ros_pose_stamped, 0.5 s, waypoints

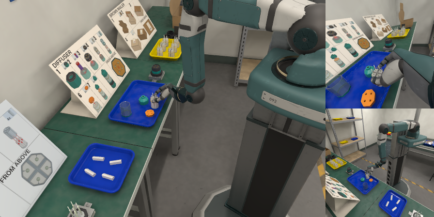R 7 -543 57, 45 -69 -57, -84 -55 0, 19, tips 15 23 124, 15 71 125, 6 43 73. Base. Camera 679 64 758, -58 -49 -65, -61 79 -5
pose: {position: {x: 0.0069, y: -0.5427, z: 0.0570}, orientation: {x: 0.780, y: -0.422, z: 0.406, w: 0.220}}
gripper: {position: 0.0187}
thumb: {thumb_x: 0.0154, thumb_y: 0.0233, thumb_z: 0.1245}
index: {index_x: 0.0155, index_y: 0.0706, index_z: 0.1252}
middle: {middle_x: 0.0058, middle_y: 0.0434, middle_z: 0.0734}
base: {forward: 0.0000, left: 0.0000, turn_left: 0.000}

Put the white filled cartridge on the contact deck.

pose: {position: {x: 0.0067, y: -0.5430, z: 0.0844}, orientation: {x: 0.780, y: -0.422, z: 0.406, w: 0.220}}
gripper: {position: 0.0030}
thumb: {thumb_x: 0.0155, thumb_y: 0.0340, thumb_z: 0.1225}
index: {index_x: 0.0166, index_y: 0.0599, index_z: 0.1232}
middle: {middle_x: 0.0065, middle_y: 0.0434, middle_z: 0.0681}
base: {forward: 0.0001, left: 0.0000, turn_left: 0.000}
